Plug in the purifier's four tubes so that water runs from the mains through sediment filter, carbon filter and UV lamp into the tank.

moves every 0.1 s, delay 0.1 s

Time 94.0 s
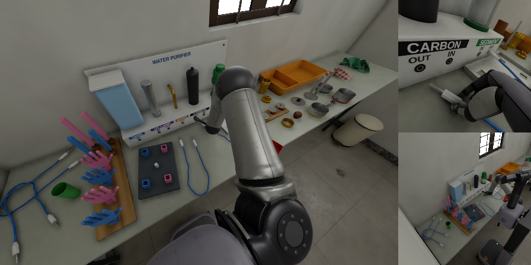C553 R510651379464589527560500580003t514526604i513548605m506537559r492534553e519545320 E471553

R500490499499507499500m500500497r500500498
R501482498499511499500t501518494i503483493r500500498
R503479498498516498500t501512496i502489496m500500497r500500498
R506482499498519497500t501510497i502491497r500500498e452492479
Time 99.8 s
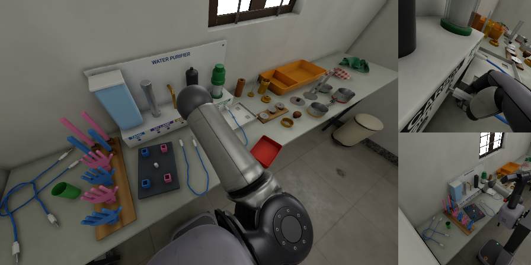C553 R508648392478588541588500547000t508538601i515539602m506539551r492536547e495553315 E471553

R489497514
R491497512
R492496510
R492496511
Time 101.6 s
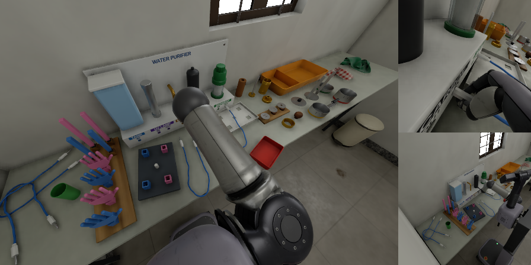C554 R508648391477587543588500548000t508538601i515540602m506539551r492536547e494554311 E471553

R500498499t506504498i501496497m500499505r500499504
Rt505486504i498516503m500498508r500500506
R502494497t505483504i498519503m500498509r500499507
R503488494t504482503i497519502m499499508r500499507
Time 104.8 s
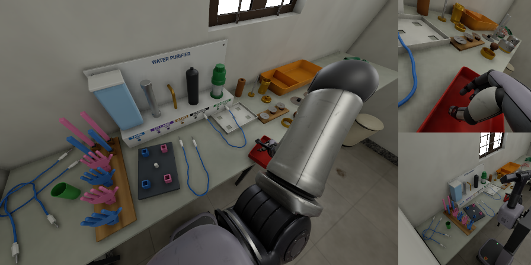C553 R579648339474592527572500569015t513520605i513559605m505537562r492534555e564535306 E471553

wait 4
R498499500
hold
hold
hold
R497501503
R494502507
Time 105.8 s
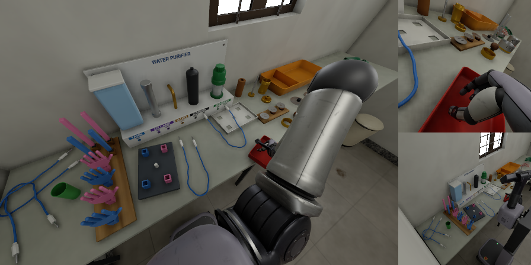C553 R579648339474592527572500569015t513520605i513559605m505537562r492534555e564535306 E471553

R493502511
R494501513500501499500
R495500514500502500500
R496499513500503500500
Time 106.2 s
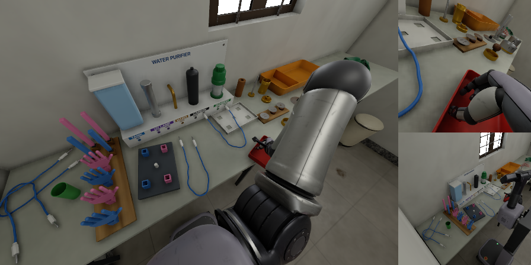C553 R577649342474593528573500569015t513520605i513559605m505537562r492534555e563536307 E471553

R496499513
R497499514501503500500
R497499514501503500500
R496500514
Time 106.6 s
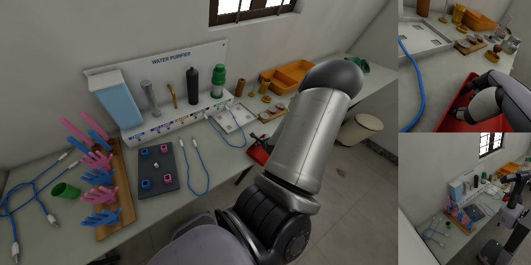C553 R576649347475592529575500566015t513520605i513558605m505537562r492534555e561537308 E471553

R497499513500503500500
R497499511
R498499506500502500500
hold
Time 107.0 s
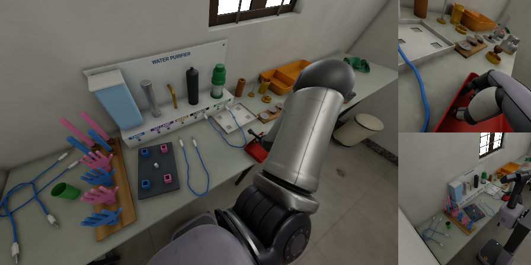C553 R575649351475592529577500564014t513520605i513558605m505537562r492534555e559537310 E471553

hold
hold
hold
R500499500e513500493
Re524501486
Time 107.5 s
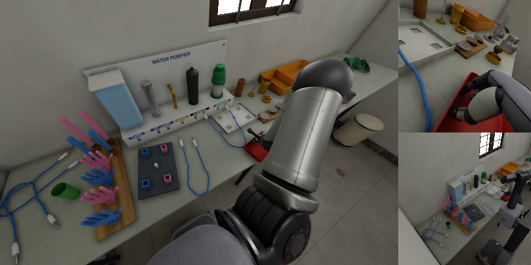C553 R575649352475592530577500564014t513520605i513558605m505537562r492534555e558537310 E471553

Re532502481
Re532504480
R499499499e530504480
R499494498e516498486
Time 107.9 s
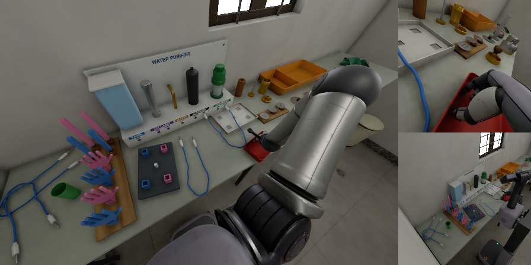C553 R575649352476592530577500564014t513520605i513558605m505537562r492534555e567537305 E471553

R499487496e500489492
R498476494e488477492
R493466493e481469489
R476465495500502501500e471467492
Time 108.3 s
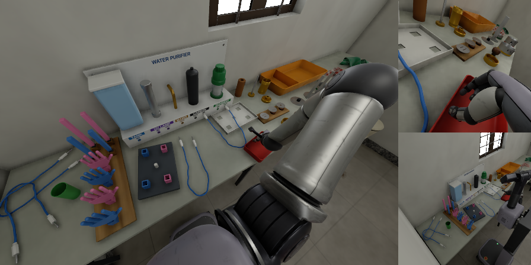C553 R575644351475592530577500564014t513520605i513558605m505537562r492534555e569535301 E471553

R455469498500503502500e459470500
R438476502499504502500
R429480504499504502500
R425483504499504502500
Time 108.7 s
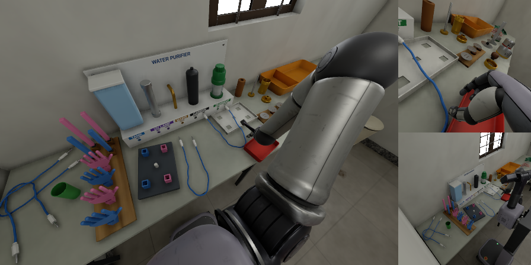C553 R561634351475592531579501561014t513520605i513558605m505537562r492534555e557524300 E471553

R425484503499504503500
R425484502498504503500
R426485502498504503500
R426487499498504503500
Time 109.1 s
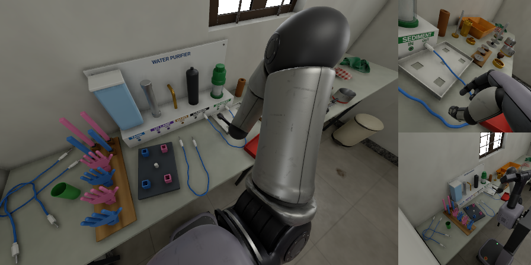C553 R536628352474592531582504557014t513520605i513558605m505537562r492534555e534518301 E471553

R426489495499505503500
R427493490498506503500e423504465
R428496485498506503500e447504471
R430500481497506504500e475502484
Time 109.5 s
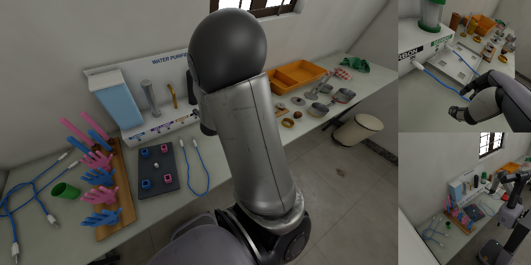C553 R512625351473591530585508552014t513520605i513558605m505537562r492534555e506517293 E471553

R433502478497506504500e491501494
R435503476496506504500
R435504475496506503500
R434504475496506503500
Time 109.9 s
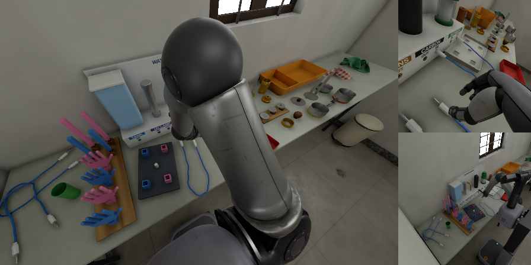C553 R489626344471591529588513546014t513520605i513558605m505537562r492534555e499518289 E471553

R434504475497507503500
R434504475497506503500
R434504475497506503500e483520510
R434504475496506504500e484524513
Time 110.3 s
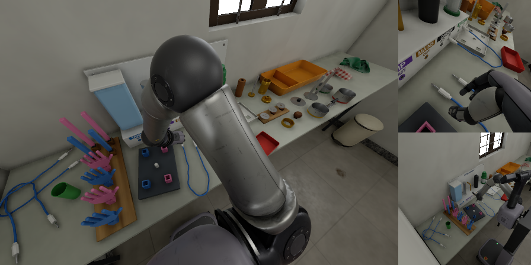C553 R467627336471591528591517539014t513520605i513558605m505537562r492534555e495522290 E471553

R435503476497506504500e484528515
R438503477497506504500e483531516
R443503479497505503500e484532515
R456502483498504502500e487529513
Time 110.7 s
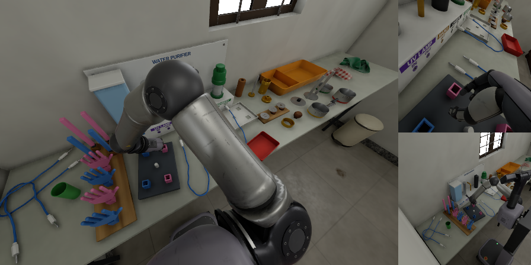C553 R446628328469591527592522532014t513520605i513558605m505537562r492534555e489531295 E471553

R469502488499503502500
R483500493
hold
hold
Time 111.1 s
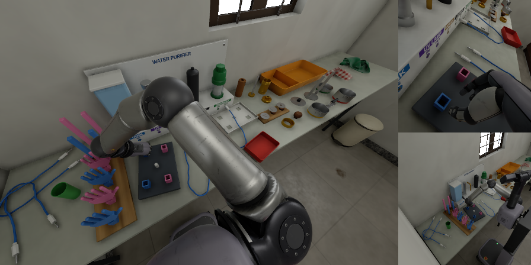C553 R436629324469591526593524528014t513520605i513558605m505537562r492534555e485539298 E471553

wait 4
R501500500
hold
hold
hold
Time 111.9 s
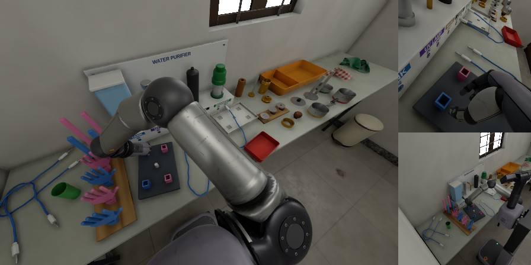C553 R435629324468591526593524528014t513520605i513558605m505537562r492534555e485539298 E471553

Rt500496500i500504500
Rt500492500i500508500
hold
hold
hold
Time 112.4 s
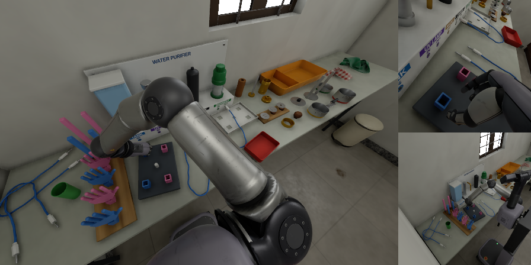C553 R435629324468591526593524528025t513514605i513565605m505537562r492534555e485539298 E471553

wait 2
R499504501499501500500
R498509504
R496516507498502500500e496519509
R495522509e497525513
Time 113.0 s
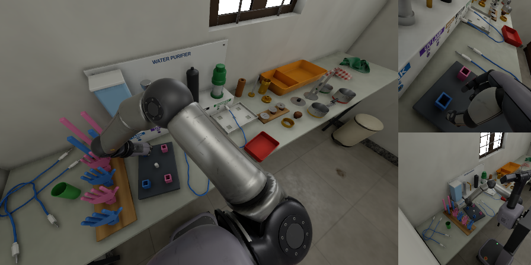C553 R435630325469591526593524527026t513512605i513566605m505537562r492534555e484540298 E471553

R495524509499502500500e496527512
R496523507
R497520505
R498517503500500500500
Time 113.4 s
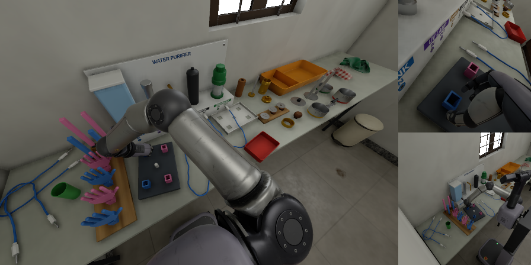C554 R434638328469592525594524525026t513512605i513566605m505537562r492534555e483548302 E471553

R499511501
hold
hold
hold
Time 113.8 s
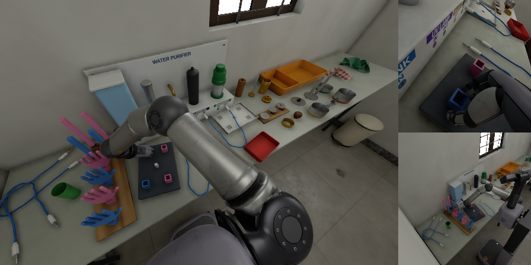C553 R433643329469592525594524525026t513512605i513566605m505537562r492534555e482552302 E471553

Rt500504500i500497500
Rt500506500i500495500
hold
Rt500505500i500495500
Rt500504500i500495500
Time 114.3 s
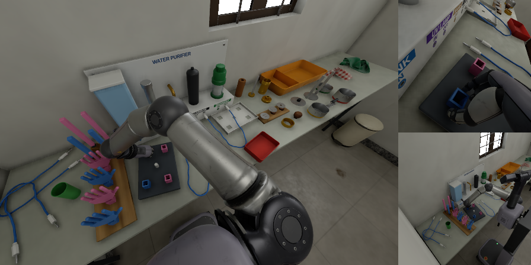C553 R433643329469592525594524525020t513517605i513562605m505537562r492534555e482552302 E471553

Rt500504500
Rt500504500i500495500
Rt500505500i500495500
Rt500501500i500499500
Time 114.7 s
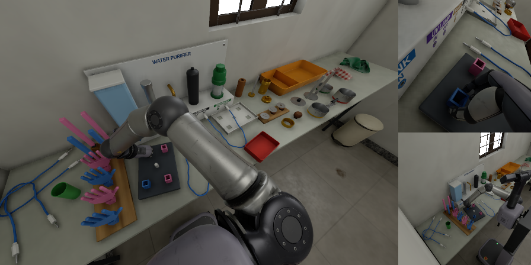C553 R433643329469592525594524525013t513521605i513557606m505537562r492534555e482552302 E471553

Rt500508498i501493498m500500499r500500499
Rt501516495i502485495m500500497r500500497
Rt502521493i503480493
Rm500500497
Rt502521493i503480493m500500497r500500498
Rr500500498
Rm500500497r500500498
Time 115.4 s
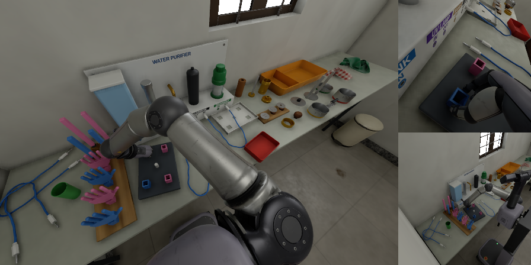C553 R433643329470592525594524525010t513523604i514556605m505537558r492534552e482552302 E471553

hold
Rm500500497r500500498
hold
R499499497500498500500
R497499494500496500500m500501498r500501498
R495499490500493501500
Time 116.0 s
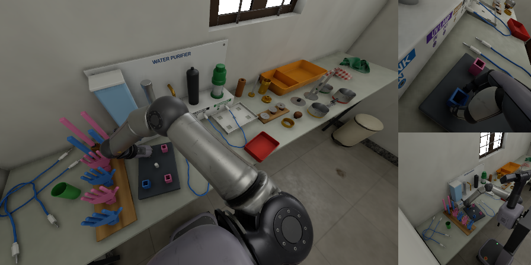C553 R433643329470592525594524525010t513523604i514556605m506537554r492534549e482552302 E471553

R493499486500491501500e500498499
R491499482500490502500e501499501
R490500480500490501500t500518493r500501499e501500501
R490500479500489502500e500500501
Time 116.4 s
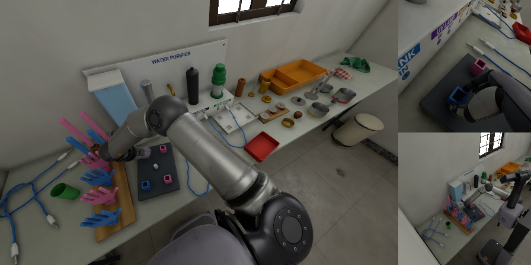C554 R431642326467592523591524533010t515525604i514557605m505538553r492535548e482551301 E471553

R490499479500489501500e500500500
R491499481500490502500e501502502
R492499483500492501500e501503502
R494499488
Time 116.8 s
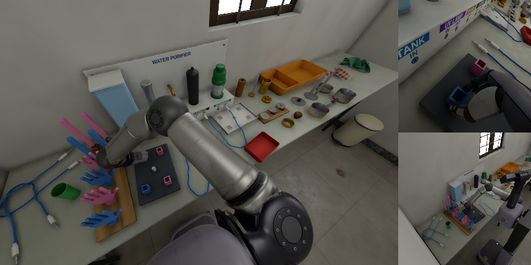C554 R429643321464591520587525544010t516525604i514557605m505538553r492536547e482552301 E471553

R496499491499497501500
Rt498518493i502478492
hold
hold
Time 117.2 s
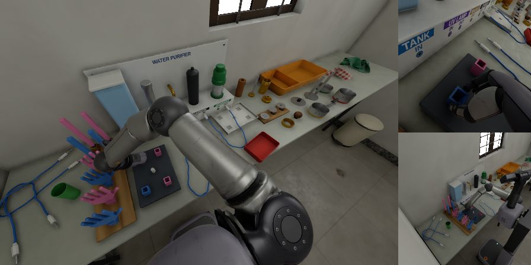C554 R427643319463591518585525547010t515524604i514557605m505538553r492536547e482552302 E471553

hold
Rt500511497i501488497
Rt500501500i500499500
Rt500499500i500502500
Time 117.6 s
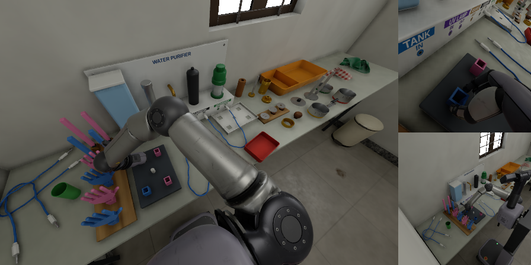C554 R427643318463591517584526547011t514523604i514557605m505538553r492536547e482553302 E471553

Rt500498500i500503500
Rt500497500i500504500
Rt500493500i500506500m500499502r500499502
Rm500500505r500499504
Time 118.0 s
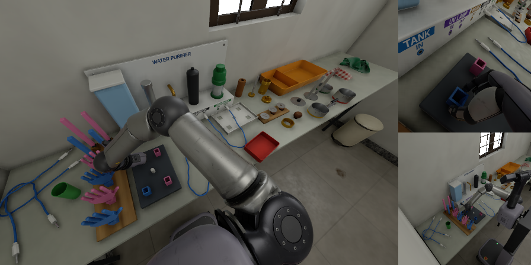C553 R427643318462591517584526547016t514520604i514561605m505538553r492536547e482552303 E471553

Rt499495500i499502500m500500505r500498505
Rm500500505r500498505
Rm500500505r500499505
Rm500499504
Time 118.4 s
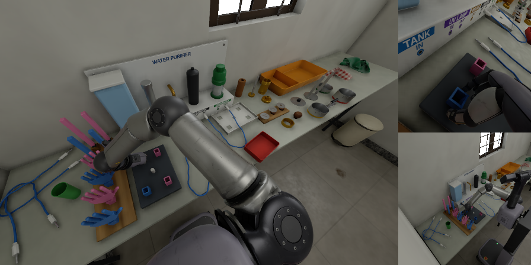C553 R427643318462591517584526547023t513515604i513564605m506537558r492533552e482552303 E471553

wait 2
Rm500500501
R501497500
R502492500
R504485501
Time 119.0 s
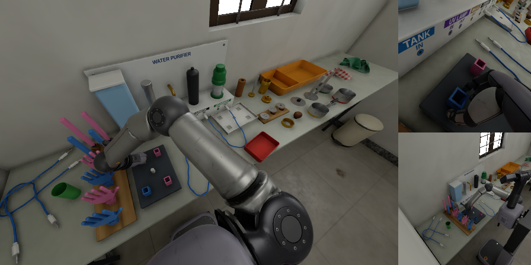C553 R427643318462591517584526547023t513514605i513564605m505536562r492534555e482552303 E471553

R506478502
R506475503
R506477503
R504482502
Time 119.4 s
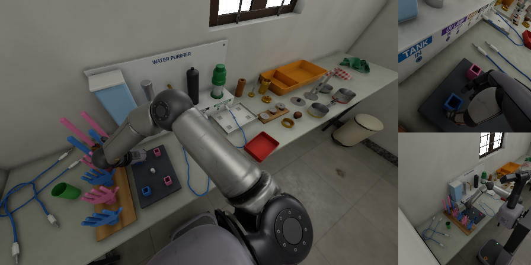C553 R429637319462591517584526547023t513514605i513564605m505537562r492534555e485548303 E471553

hold
R501495500
hold
hold
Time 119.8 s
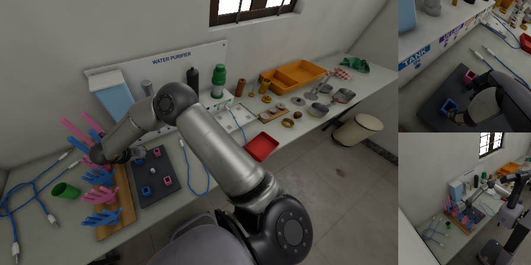C553 R430632320462591517584526547023t513514604i513564605m505537562r492534555e487545304 E471553

hold
R505500501501500499500t499505500i500495500
R512500503502501499500
R524500506503503497500t500505500i500495500
R536501510505504496500
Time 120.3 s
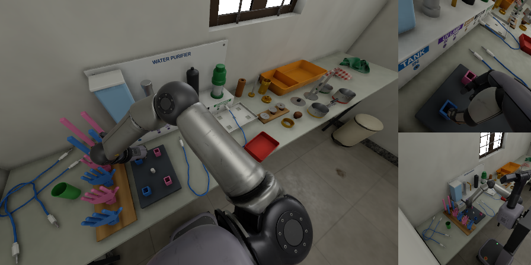C553 R431632320463591518584525547018t513517605i513560605m506537562r492534555e488544304 E471553

R548501513506505494500t501509498i501491498m500500498r500500499
R557502516508506493500t500503499i500496499m499500500r500500501
R561502517508507492500t499500500i500501500
R562502518508507492500t499497501m500500501r500500501
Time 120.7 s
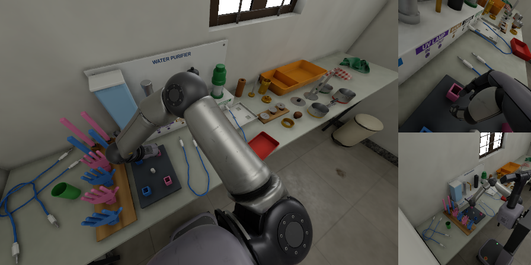C553 R445633325469592526588517544008t513524603i513554604m505537561r492534555e493540306 E471553

R561503518508507492500
R559506519508506492500
R551513521506505494500
R541519522504504495500e505506507
